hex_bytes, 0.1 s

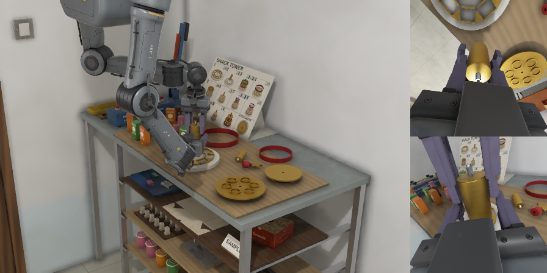R -26 775 1877, 26 0 97, 97 0 -26, 57. L -29 742 1871, 0 100 0, 97 0 -26, 39. Base. Camera 935, 0 38 92, 100 -1 0

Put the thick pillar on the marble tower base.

8007FF7A3800800800650800800800800800800A4D800800800
